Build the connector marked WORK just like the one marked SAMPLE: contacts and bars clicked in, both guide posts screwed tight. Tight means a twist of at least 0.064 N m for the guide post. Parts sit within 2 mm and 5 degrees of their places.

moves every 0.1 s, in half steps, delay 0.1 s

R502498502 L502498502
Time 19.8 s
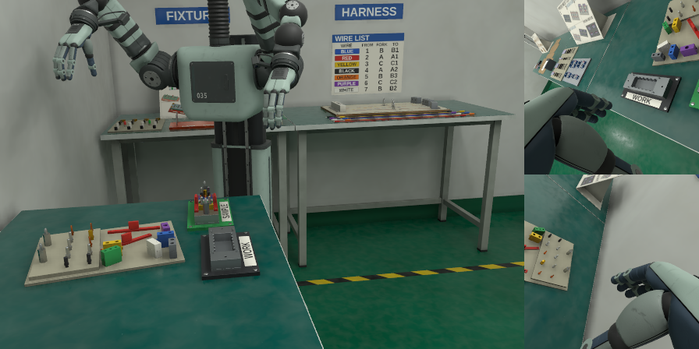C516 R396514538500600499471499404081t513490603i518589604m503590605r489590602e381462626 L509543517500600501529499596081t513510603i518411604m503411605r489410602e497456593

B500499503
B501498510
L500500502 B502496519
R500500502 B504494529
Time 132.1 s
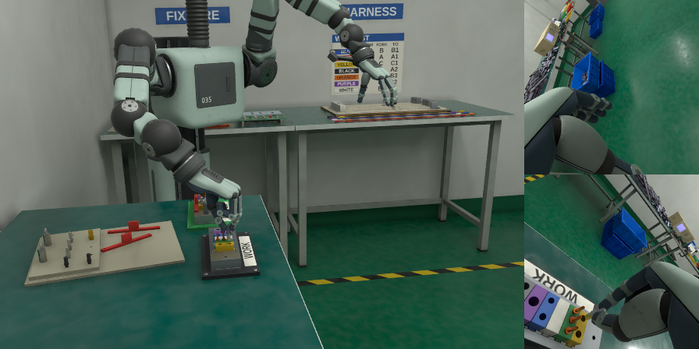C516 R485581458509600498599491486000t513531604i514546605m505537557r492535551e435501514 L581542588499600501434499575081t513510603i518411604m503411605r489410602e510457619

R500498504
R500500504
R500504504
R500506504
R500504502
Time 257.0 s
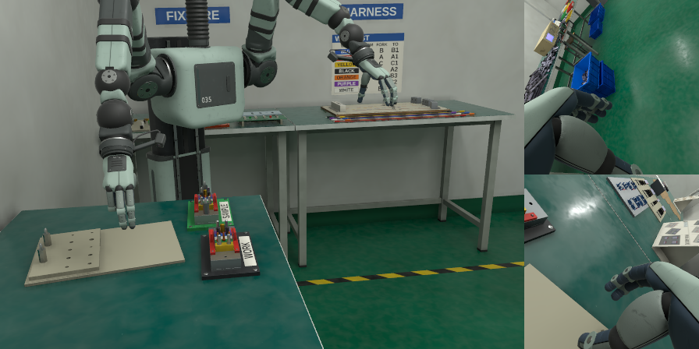C516 R434577463501600500520500402050t513508605i520571605m505570606r492534555e425472529 L581543588499600501434499575081t513510603i518411604m503411605r489410602e511457619

R394506494500492502500t500509500i500489500m500495500
R394506492500494502500t500509500i500495500m500495500
R398506493500494502500t500503500i500495500m500496500
R406506495i500499500m500498500
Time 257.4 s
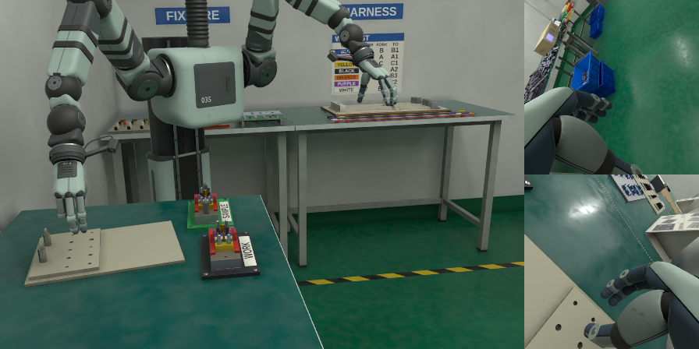C516 R412579461500600500525500403030t513518605i520560605m505561606r492534555e410475527 L581542588499600501434499575081t513510603i518411604m503411605r489410602e511457619

R422508496500496502500t500505499i500495500m500497499
R440512499500496502500t500502500i500499500m500499500
R460516500
R478516501
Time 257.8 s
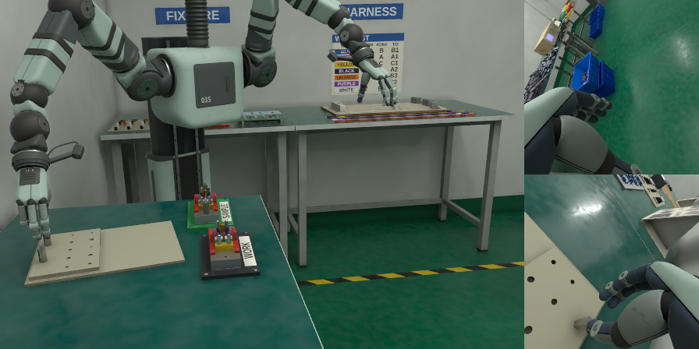C516 R396582459499600501528501404024t513521605i520557605m505558605r492534555e400479526 L581542588499600501434499575081t513510603i518411604m503411605r489410602e511457619

R490510501500500500500
hold
hold
hold
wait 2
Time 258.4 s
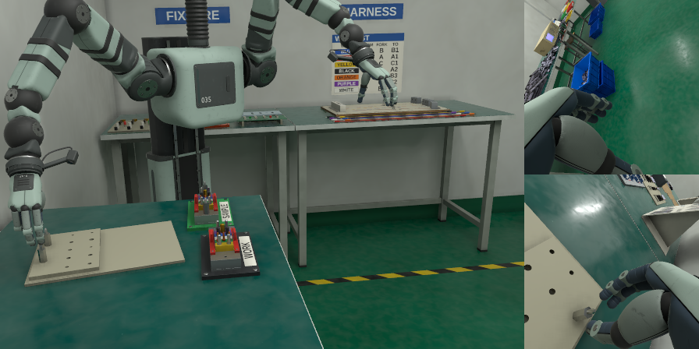C516 R394584459499600501528501404025t512520605i520558605m505558605r492534555e398482525 L581543588499600501434499575081t513510603i518411604m503411605r489410602e511457619

R504498504
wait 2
R500496502
hold
R500500502
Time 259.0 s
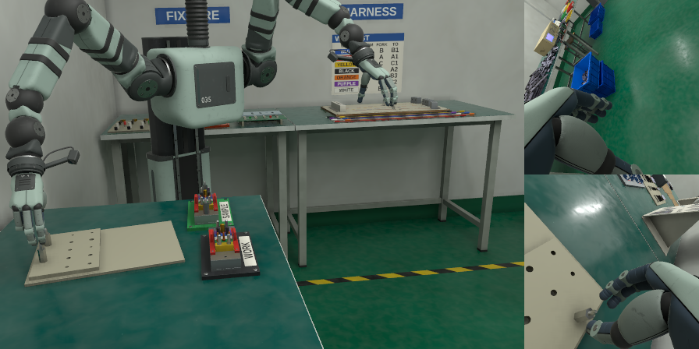C516 R395584459499600501528501404025t512520605i520558605m505558605r492534555e398481525 L581542588499600501434499575081t513510603i518411604m503411605r489410602e511457619

R500514502
R500528500
R500530500
R500526500
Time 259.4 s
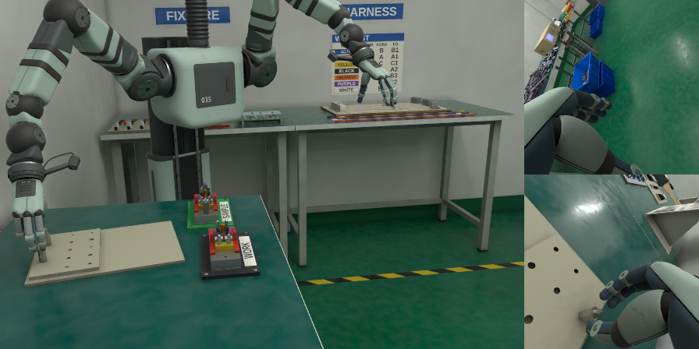C516 R395588459499600501528501404025t512520605i520558605m505558605r492534555e398484523 L581542588499600501434499575081t513510603i518411604m503411605r489410602e511457619

R500512502
hold
R502498504
Rt500503500i500498500m500498500
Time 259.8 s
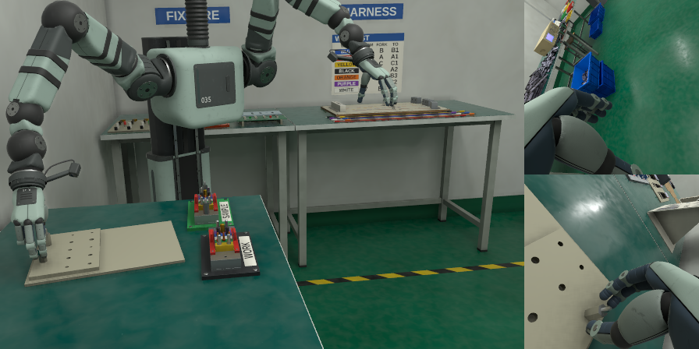C516 R395590459499600501528501404025t512520605i520558605m505558605r492534555e397486522 L581542588499600501434499575081t513510603i518411604m503411605r489410602e511457619

Rt500506500i500495500m500495500
Ri500495500m500494500
Rt500506500i500494500m500494500
Rt500506500i500494500m500494500
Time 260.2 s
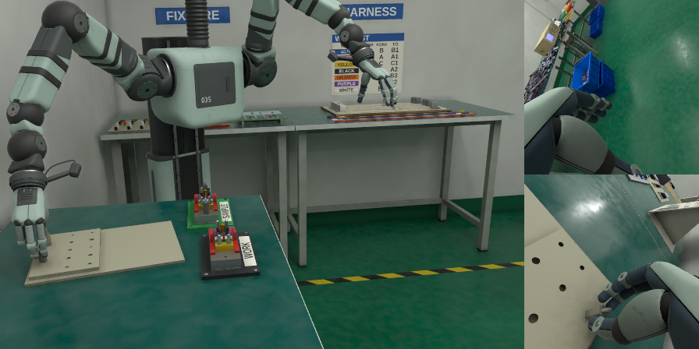C516 R395591459499600501528501404015t513526605i520553605m505553606r492534555e397486522 L581543588499600501434499575081t513510603i518411604m503411605r489410602e511457619

Rt500506500i500494500m500494500
Rt500506500i500494500m500494500
Rt500501499i500499499m500494499
Rt501507498i500497499m500498499
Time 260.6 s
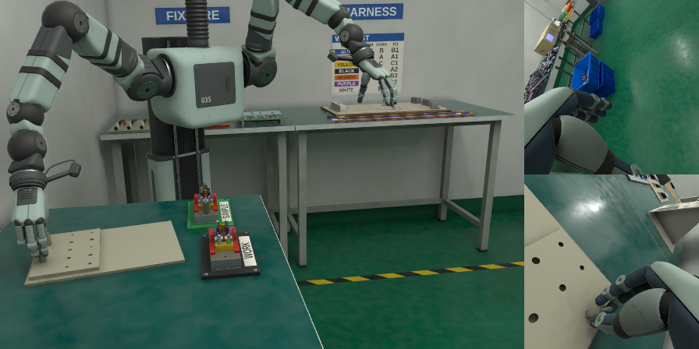C516 R395590459499600501528501404007t512529606i520548606m505547606r492534555e397486522 L581542588499600501434499575081t513510603i518411604m503411605r489410602e511457619

Rt501512496i499495498m500497498r500500498
Rt501514495i499494498m500497497
Rt501510497m500497498r500500497
Rm500496498
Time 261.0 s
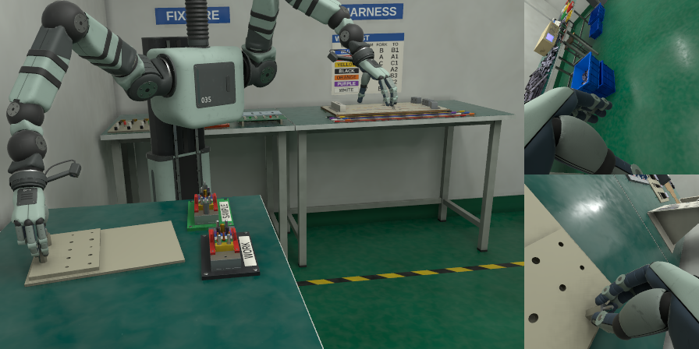C516 R395591459499600501528501404004t513531605i521549606m505548605r492534554e397486522 L581543588499600501434499575081t513510603i518411604m503411605r489410602e511457619

Rr500500498
Rt501509497r500500498
Rt501510497r500500498
Rm500495498r500500498
R500496502r500500498
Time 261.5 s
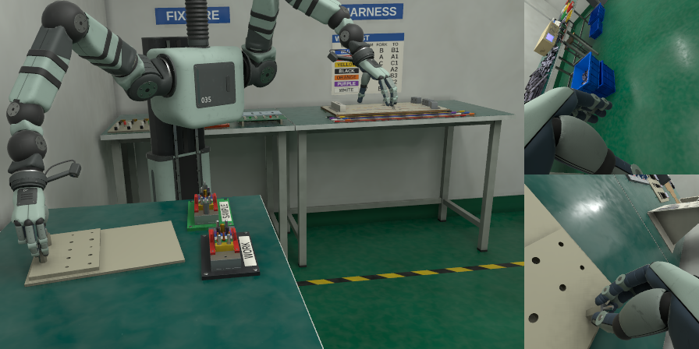C516 R395591459499600501528501404005t512531605i521548606m505548605r492534551e397486522 L581542588499600501434499575081t513510603i518411604m503411605r489410602e511457619

R500494502i498494498r500501498
R500490502t501511497r500501498
R500486502t502511496
R504482502m500495497r500501499
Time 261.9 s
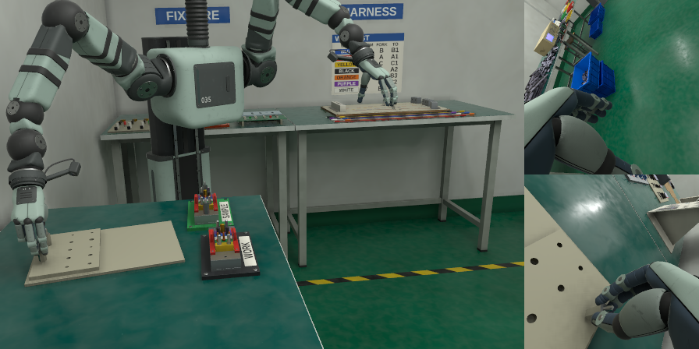C516 R395589459499600501528501404005t513531605i520549606m505548606r492535548e397485523 L581542588499600501434499575081t513510603i518411604m503411605r489410602e511457619

R522480501498492498500
R544480500498484500500t501511496i499493497
R570482496500474500500r500501499
R591486493500464500500t501512496
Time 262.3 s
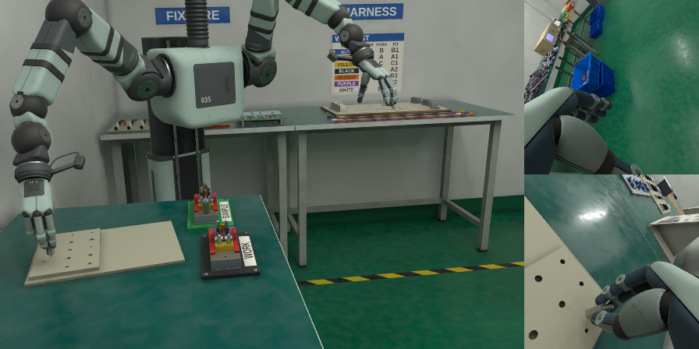C516 R401586458499600500535500406004t513531604i521548605m506548605r492536547e399484523 L581542588500600501434499575081t513510603i518411604m503411605r489410602e511457619

R601490491500458500500i498493498m499494497
R603490491500458498500
R602490493500458498500
R602490493500458500500
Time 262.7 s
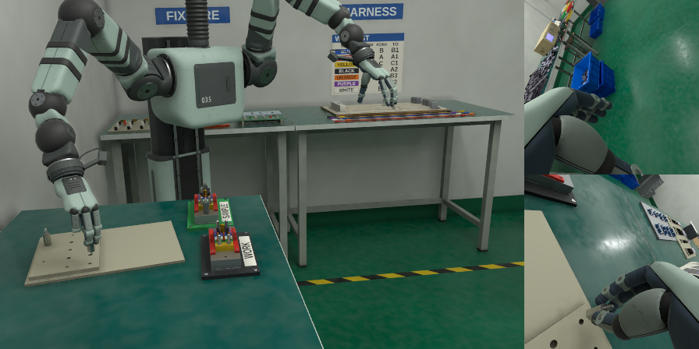C516 R422584456500600500561500421004t513531604i521548606m505548605r492536547e406484521 L581543588499600501434499575081t513510603i518411604m503411605r489410602e511457619

R602490493500458500500
R605490492498458498500
R603492491498458498500
R602492493500458500500
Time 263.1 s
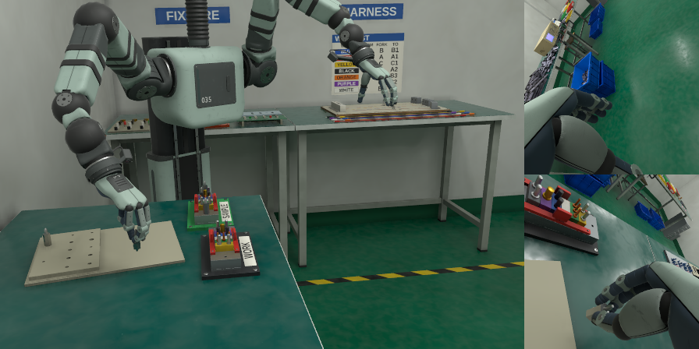C516 R445583454500600499582500443004t513531604i520548606m505548605r492536547e415488518 L581543588499600501434499575081t513510603i518411604m503411605r489410602e511457619

R602490493500458500500
R602490493500458500500
R597492493498460500500
R589494493498462500500
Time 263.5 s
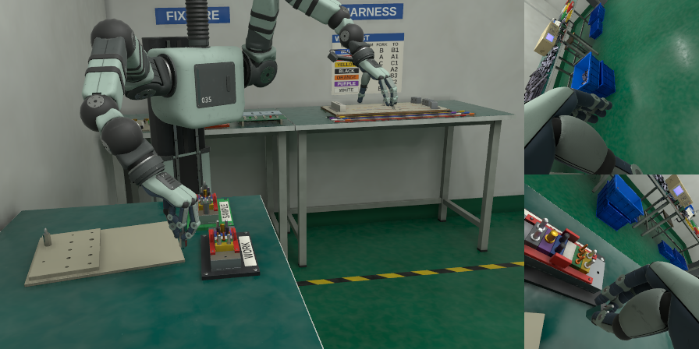C516 R466581452499600500596500471004t513531604i520548606m505548605r492536547e424496514 L581543588499600501434499575081t513510603i518411604m503411605r489410602e510457619

R576498496500468498500
R558504497500476498500
R536510498498486500500
R520512501498494500500
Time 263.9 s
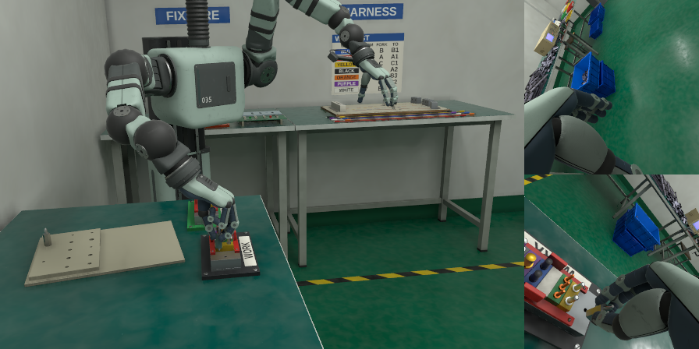C516 R481582450500600499600500492004t513531604i520548606m505548605r492536547e430512511 L581543588499600501434499575081t513510603i518411604m503411605r489410602e510457619

R510506503
hold
hold
hold
hold
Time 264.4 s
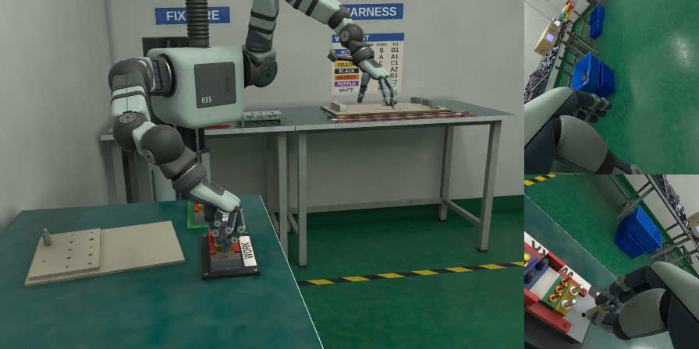C516 R483583450500600499600500493004t513531604i520548606m505548605r492536547e432517511 L581542588499600501434499575081t513510603i518411604m503411605r489410602e510457619

hold
R498496506
R498496508
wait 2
R500498504
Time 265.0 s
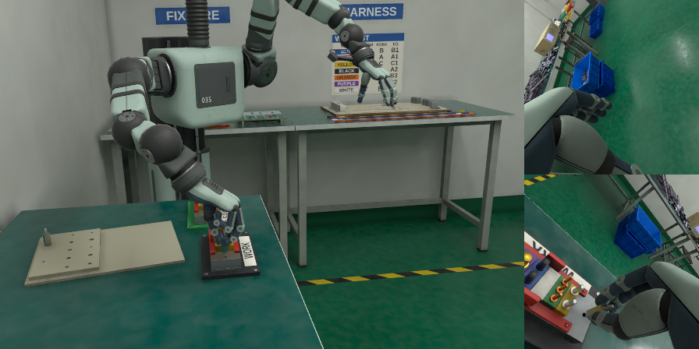C516 R483583450500600499600500493004t513531604i520548606m505548605r492536547e432516511 L581542588499600501434499575081t513510603i518411604m503411605r489410602e510457619

hold
R500502506
R502506508
hold
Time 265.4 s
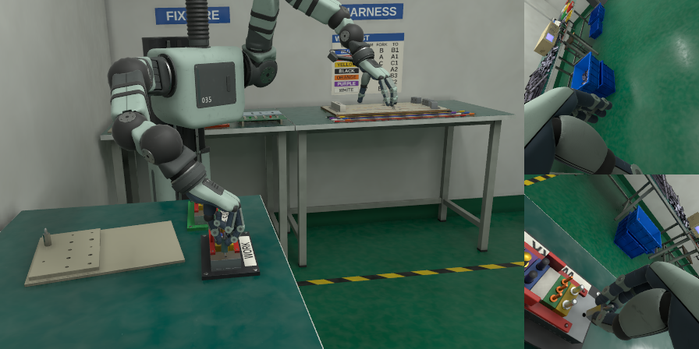C516 R483584450500600499600500493004t513531604i520548606m505548605r492536547e432516511 L581543588499600501434499575081t513510603i518411604m503411605r489410602e510457619

R502502506
R500504504
R500504504
R500502504
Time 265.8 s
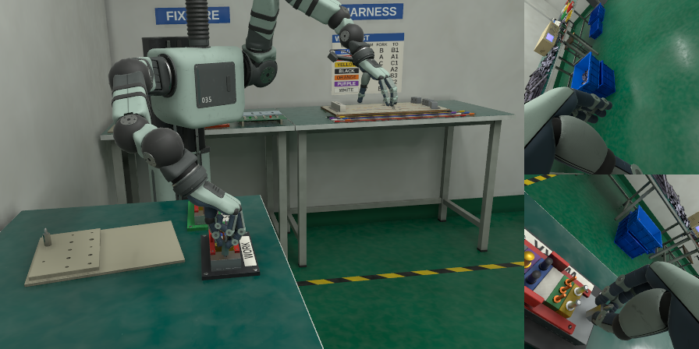C516 R483585450500600499600500493004t513531604i520548606m505547605r492536547e432517511 L581543588499600501434499575081t513510603i518411604m503411605r489410602e510457619

hold
hold
R504500506500528500500t501516494i498493497
R504500506500558500500t502517493m500494497
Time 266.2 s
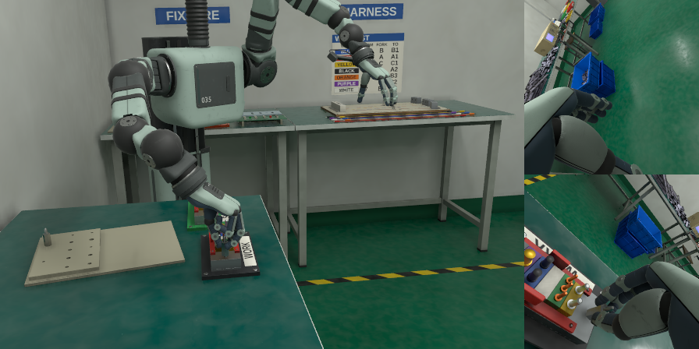C516 R483585450500600499600500492004t513530605i520547605m505547604r492536547e432518511 L581542588500600501434499575081t513510603i518411604m503411605r489410602e510457619

R502496504500572500500m500495498e549412527
R500496502500584500500
R502498502500596500500
R502498502500602500500
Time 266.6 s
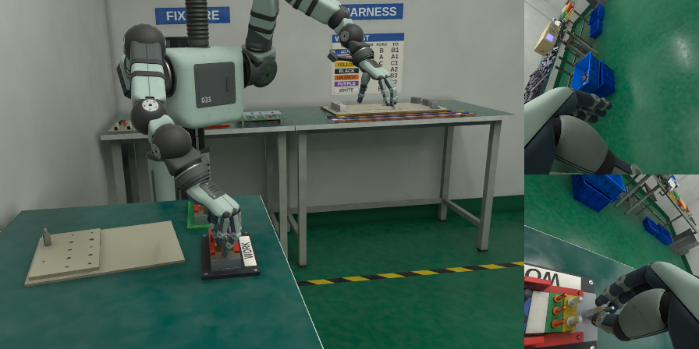C516 R483585450500600500574500433004t512531604i520547605m504547605r492536547e443496518 L581543588499600501434499575081t513510603i518411604m503411605r489410602e511457619

R502498502500604500500
R502498502498606500500
R502498502498606502500
R502498502498604502500
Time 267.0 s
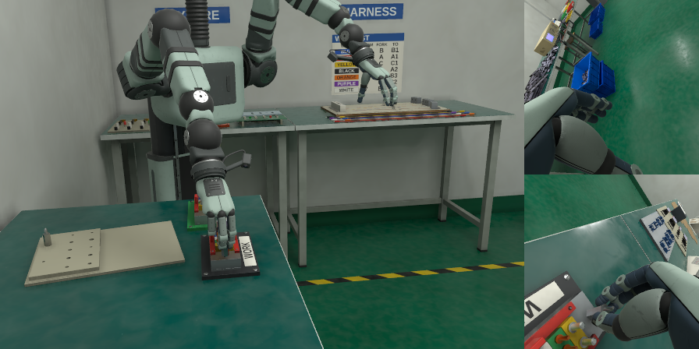C516 R483585451500600499518499402004t512531604i520547605m504547605r492536547e452492524 L581543588499600501434499575081t513510603i518411604m503411605r489410602e510457619

R502498502498600500500
R502498502498570500500
Rt502514495i499494498
R500494502t501505498i500498499m500498499
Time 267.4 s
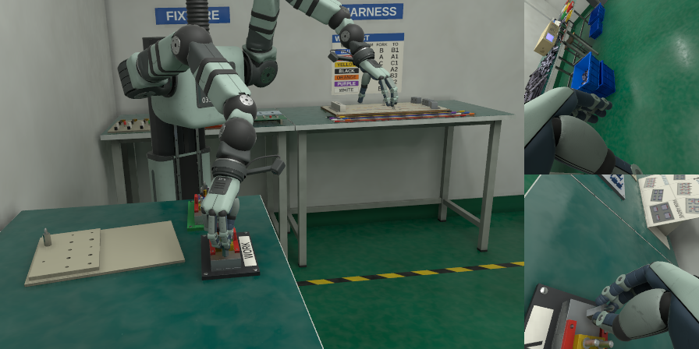C516 R483585451499600499461499408004t512531604i520548605m504547605r492536547e464501528 L581543588499600501434499575081t513510603i518411604m503411605r489410602e510457619

R498492502500494498500t500499500i500501500m500500499
R498484500500456500500m500501500
R498476500500412500500t500499500
R498474502500388498500t500499500i500501500m500501500
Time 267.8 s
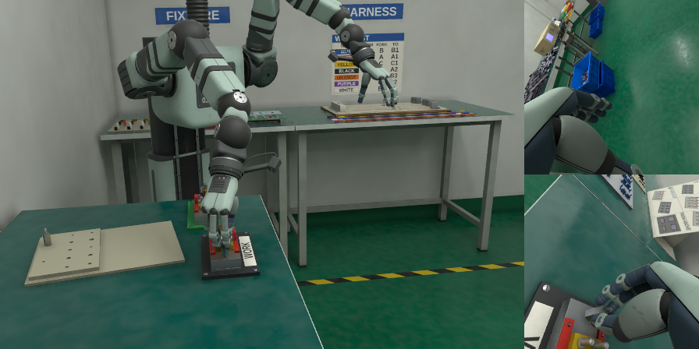C516 R484584451499600499481499402008t512529605i520549605m504549605r492536547e462497528 L581543588499600501434499575081t513510603i518411604m503411605r489410602e510457619

R496482504502382498500t500498500i500503500m500502500
R496492502502380498500t500497500i500504500m500503500r500499504
R498498500500380498500m501503500
R498504500500384498500t501498500r500499504
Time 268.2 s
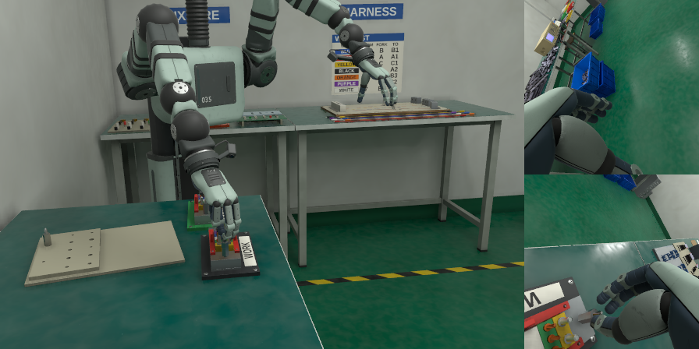C516 R483581451500600499562499421012t512527604i520552605m504551605r492536548e446489523 L581542588499600500434499575081t513510603i518411604m503411605r489410602e510457619

R500510504500388500500r500499504
R496512504500410502500r500499504e450608457
R494510504500438502500r500499504e461594472
R496506502500458500500e477580485
